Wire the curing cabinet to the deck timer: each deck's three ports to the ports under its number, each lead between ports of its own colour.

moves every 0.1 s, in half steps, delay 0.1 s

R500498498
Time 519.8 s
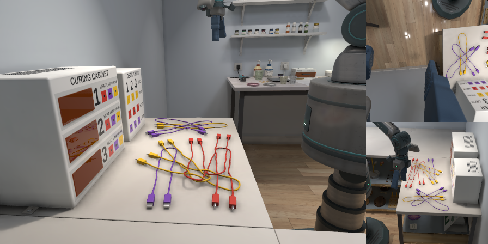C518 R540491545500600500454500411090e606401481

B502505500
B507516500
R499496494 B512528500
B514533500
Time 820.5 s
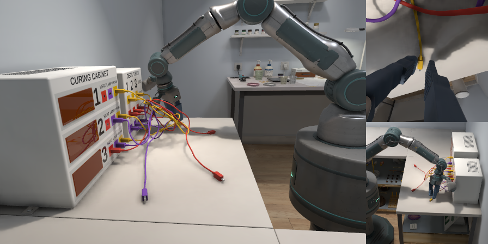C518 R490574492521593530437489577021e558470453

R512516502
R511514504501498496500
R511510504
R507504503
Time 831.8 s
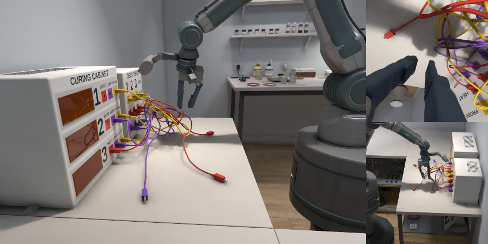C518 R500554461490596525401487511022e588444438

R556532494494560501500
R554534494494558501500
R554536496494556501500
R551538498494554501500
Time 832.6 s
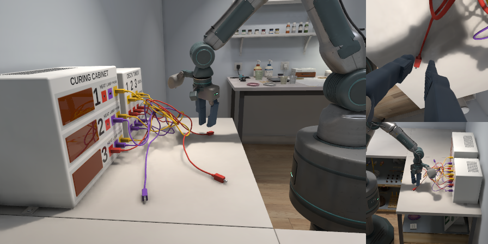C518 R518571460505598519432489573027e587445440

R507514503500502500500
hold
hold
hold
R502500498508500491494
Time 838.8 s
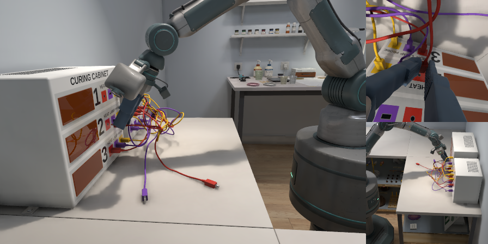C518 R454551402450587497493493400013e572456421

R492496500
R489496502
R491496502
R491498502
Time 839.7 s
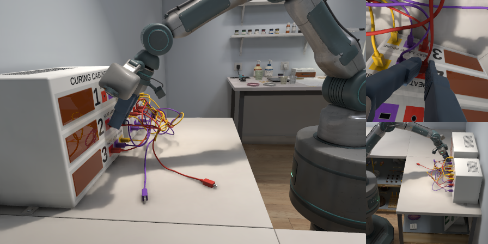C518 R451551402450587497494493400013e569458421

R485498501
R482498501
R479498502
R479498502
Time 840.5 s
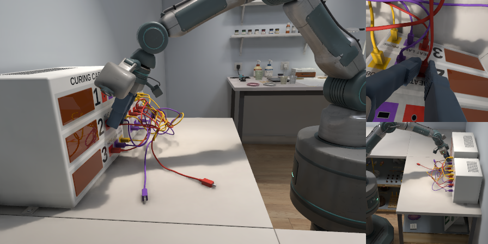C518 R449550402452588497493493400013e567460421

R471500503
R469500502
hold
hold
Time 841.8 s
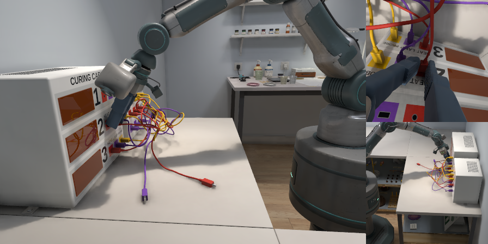C518 R449551402450587497494493400021e568459421

R506490499
R510482500
R516478501
R518482499
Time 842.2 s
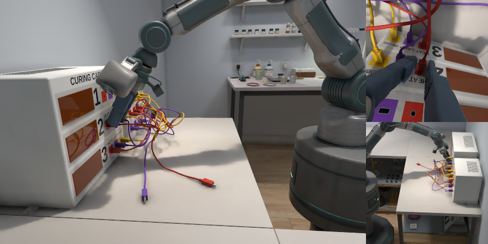C518 R450548402450587497494493400021e570457421

R520492500
R527498499
R533496498
R539496497
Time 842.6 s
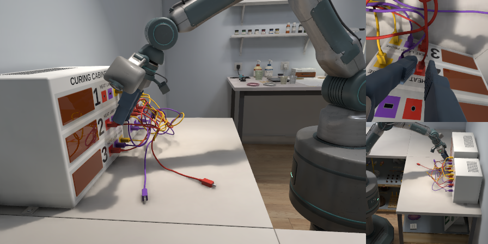C518 R456547401450587496494493400021e574454422

R541494498
R537484497500496498500
R530474493500490498500
R525478484501478496500
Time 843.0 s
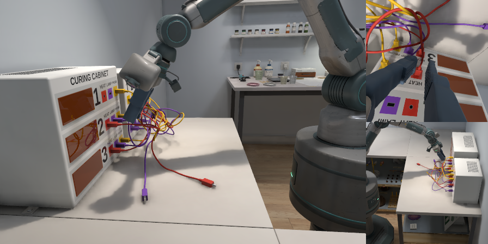C518 R463545400451587495497493400021e580450422

R523490476500466492500
R522504468500454490500
R522512461500444490500
R522516459502440488500
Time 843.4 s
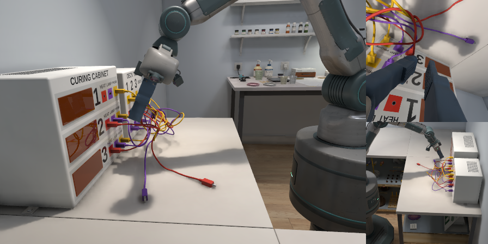C518 R467545393460590481529492405021e579450423

R522518459504440489500
R522520459504440491500
R520524461506438491500
R519526463506438491500
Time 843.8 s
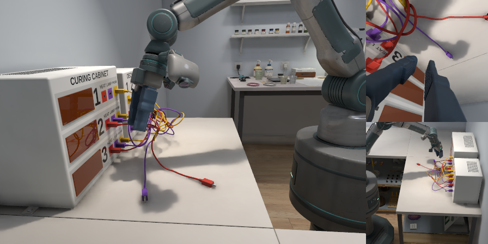C518 R471550385478593470567492426021e572455422

R519526463508440491506
R519526465510440492500
R519528467509440494500
R517530467509440494500
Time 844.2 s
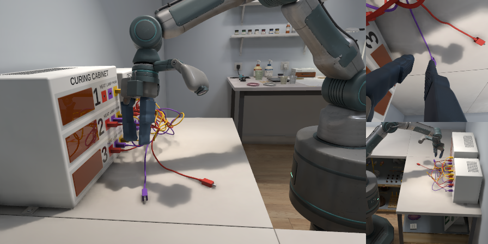C518 R475557377498596471592491463027e564464417

R517530467511442496500
R517534467511444498500
R516534468510448500500
R513538472508456500500
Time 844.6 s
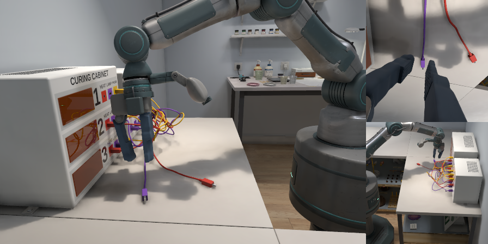C518 R478564369510598481599490503027e558473410

R511540476506466499500
R509538483504480501500
R506528489502492500500
R505512495500498500500
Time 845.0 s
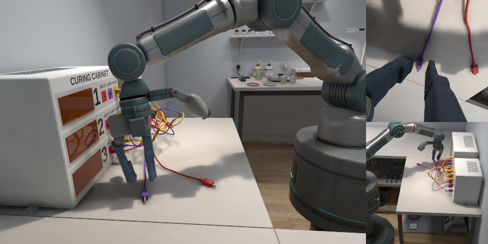C518 R479573365514598486597489520027e555478405

R502502498
hold
hold
R502498502488502498491
R500500502476504495500
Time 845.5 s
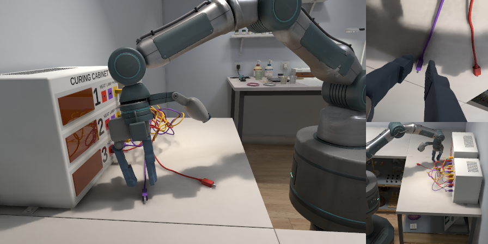C518 R479573365514598483597489520027e555478406

R497500506470504496500
R499502504472504497500
R500504500482504497500
R501508494
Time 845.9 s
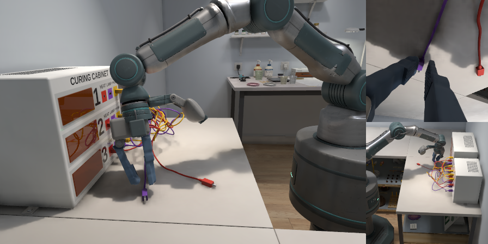C518 R478575365516592466598490519018e553479412

R502512490
R502514490
R502512492
R501510494
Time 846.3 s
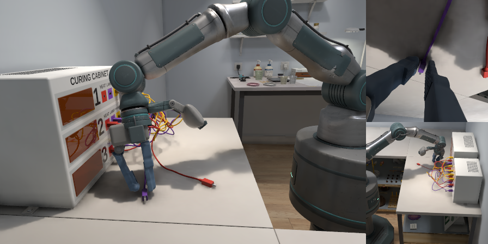C518 R478578363517592465598490519018e552481410

R503504496
hold
R504498499500500500482
hold
hold
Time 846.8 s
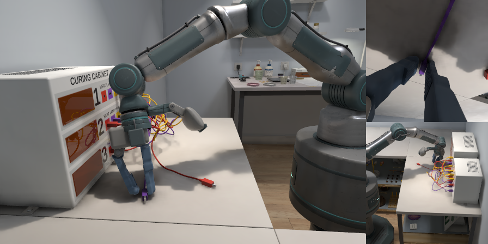C518 R478579363517592465598490519018e552481410

hold
hold
hold
R502498500
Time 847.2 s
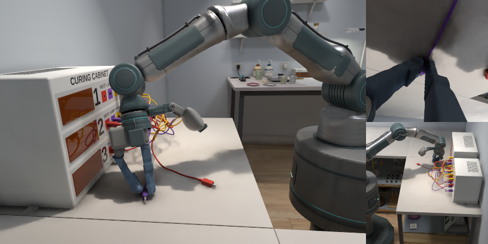C518 R478579363517592465598490519010e552481410

R502492500
R502484500
R502470500
R502462502
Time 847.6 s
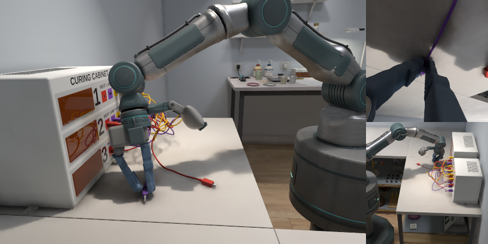C518 R478576363517592465598489519009e552480410

R502472502
hold
hold
hold
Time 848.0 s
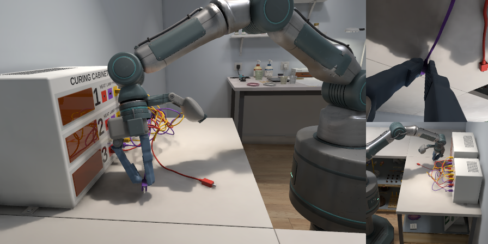C518 R478573363517592465598489519009e553479410

hold
R502476502500502502500
R499454506499506506500
R495444513499514514500
R492446523500524522500
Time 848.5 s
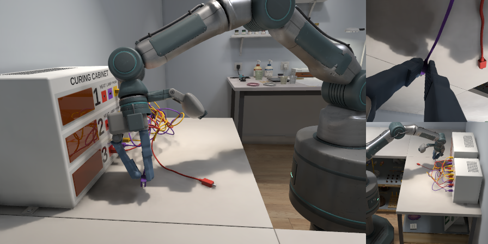C518 R478567364513593464598493516009e557473412

R487450534502534531500
R482454541505542536500
R482458543511544539500
R482462543513546537500
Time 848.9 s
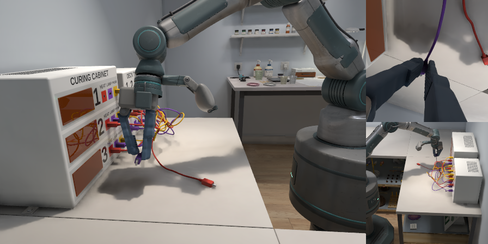C518 R474558371482593467598516489009e571457416

R484464544516544536500
R485468544516542534500
R486470540519540530500
R487472536519536526500
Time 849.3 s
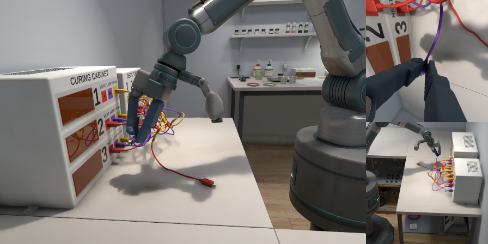C518 R470551380451586488583542463009e582450415

R489474537520536524500
R490472543523542527500
R487468548527546528500
R484464552531548528500
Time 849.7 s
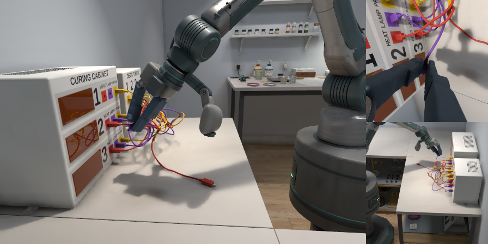C518 R467546389436575517560562450009e584450411

R486464552534548525500
R488464551536548523500
R488466551539548522500
R488466551539548518500
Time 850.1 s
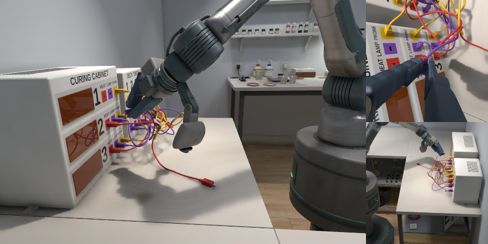C518 R464539399437555554530582451009e577457402

R488466551538548515500
R489468549539546511500
R488474542537542509500
R483482535529534506500
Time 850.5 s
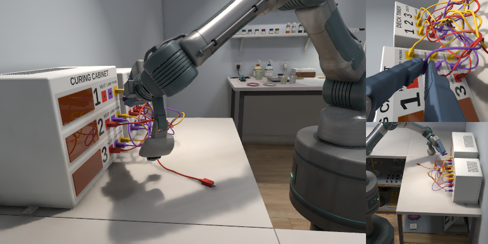C518 R461533409456531584508595469009e563474395

R481490527522526502500
R480496519514516501500
R482502509508506502500
R491500504
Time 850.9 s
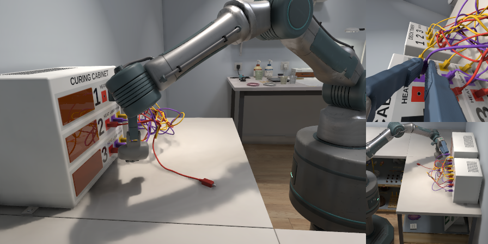C518 R456531414470519594502598481009e555487394

R500498502
hold
hold
R499496504
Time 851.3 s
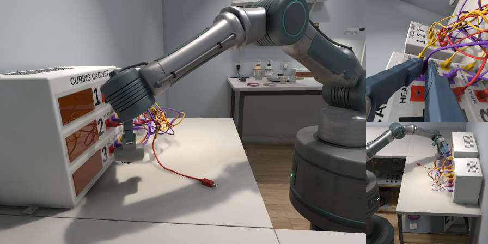C518 R455532414470518594502598482009e555487394

R495496505
R493496505
R491496502
R491496502
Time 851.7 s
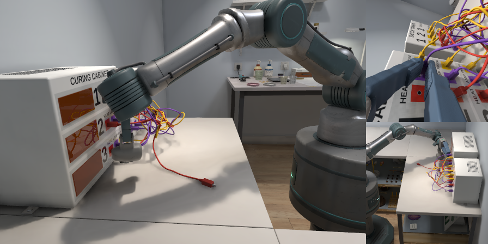C518 R453532415470518594502598482009e554489394

R491496502
hold
hold
R491496502
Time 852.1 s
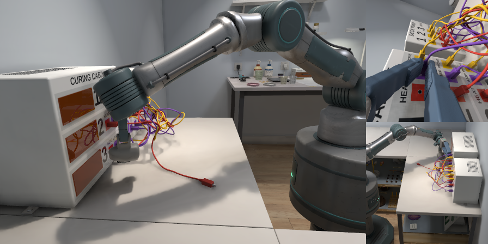C518 R453532415471518594502598481010e553490394

R487494502
R483494503
R483496505
R485496505
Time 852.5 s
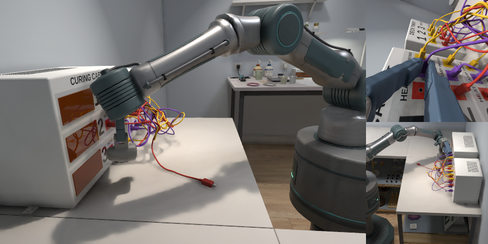C518 R451532414471518594502598481010e552493394

R483496505
R482496507
hold
hold
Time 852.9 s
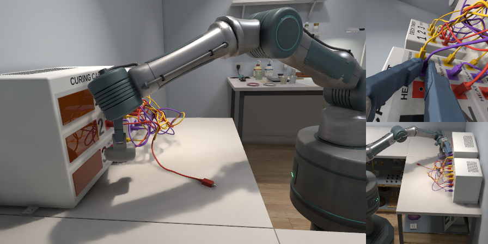C518 R451532414472518594502598481010e551494393

R482496507
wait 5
R489496506
R495498503
R500498502
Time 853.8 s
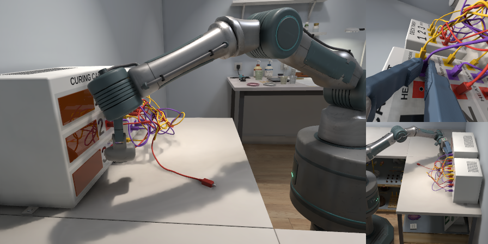C518 R451532414471518594502598481010e551493393

R502498500500498500511
hold
R502500500
R504498499
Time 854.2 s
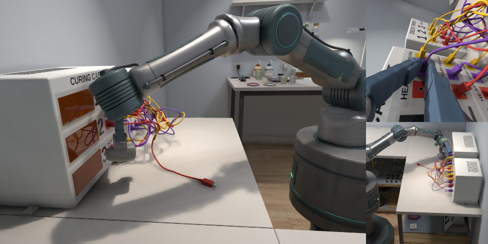C518 R450532414471518594502598482021e552493394

R507496495
R509494485
R510492478
R515492466498496500500
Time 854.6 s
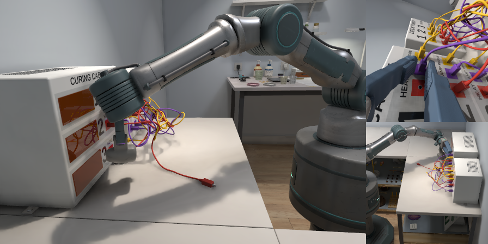C518 R451532412470518594502598482021e552493392

R520496461492490498500
R524500458484478497500
R528504459476468495500
R534512462471460492500
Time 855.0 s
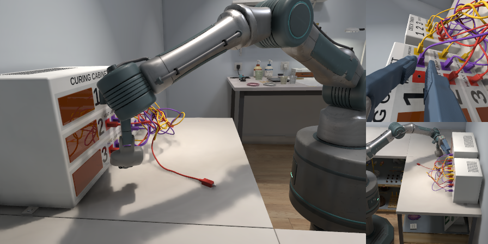C518 R455532403460525588506597475021e561480391

R537518464468454488500
R538522471467452483500
R542524473467452479500
R544526474472452476500
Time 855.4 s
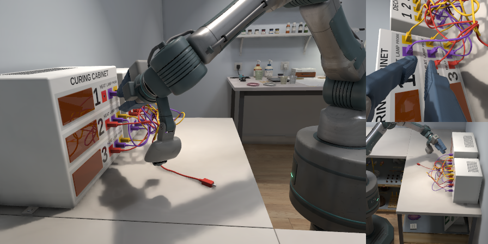C518 R462537396438547562526588459021e577458400

R543524476474452477500
R543524478476452475500
R543524478479452472500
R543524478483452472500
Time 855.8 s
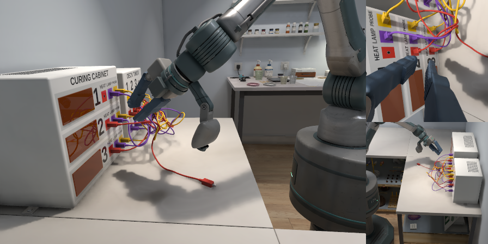C518 R471543391432568528556573460021e588447411

R543524480485452473500
R540520483489456473500
R533516486492460476500
R535518486494462478500
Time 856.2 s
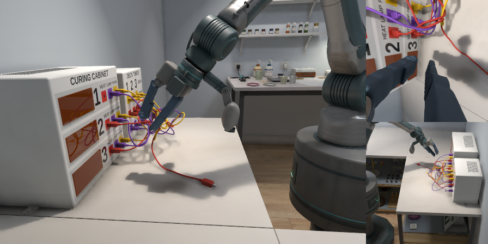C518 R480548387442582500580556477021e591444417

R537518487494460477500
R541518487497458475500
R544522484499454473500
R548524483502450470506
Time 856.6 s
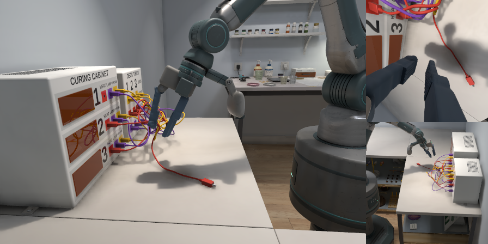C518 R487553384460590483591541502021e590444420

R550526485506448469500
R551526487508448471500
R551528487510448471500
R551528489513450472500
